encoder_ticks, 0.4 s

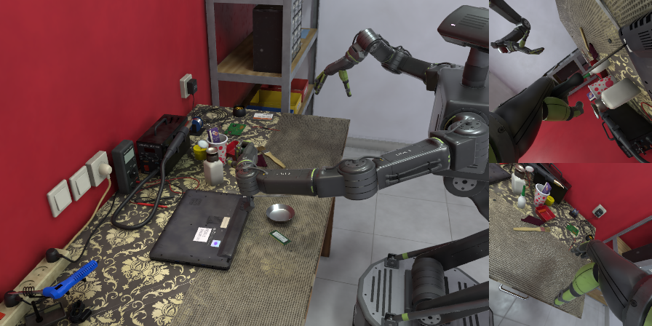R joints 79 56 -50 125 68 -101 58, 438 -226 219, 0 0 -100, 100 0 0, 96, tips 15 -12 123, 21 106 124, 4 106 125, -13 107 122, -28 104 102. L joints 81 37 -96 44 5 60 -11, 704 193 155, 87 -50 -7, 50 87 3, 0, tips 34 -44 120, 21 -42 64, 5 -40 65, -10 -38 61, -23 -38 56. Torso joints 291. Camera 285 1382 880, 26 -82 -52, -96 -29 -2
2944,2690,1474,3474,2821,896,2705,96,15,-12,123,21,106,124,4,106,125,-13,107,122,-28,104,102,2967,2471,961,2550,2107,2726,1918,0,34,-44,120,21,-42,64,5,-40,65,-10,-38,61,-23,-38,56,291

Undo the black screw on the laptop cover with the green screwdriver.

2944,2689,1474,3473,2820,896,2704,96,15,-12,123,21,106,124,4,106,125,-13,107,122,-28,104,102,2957,2500,972,2613,2117,2649,1906,0,34,-44,120,20,-43,64,6,-40,64,-9,-38,58,-22,-37,54,291
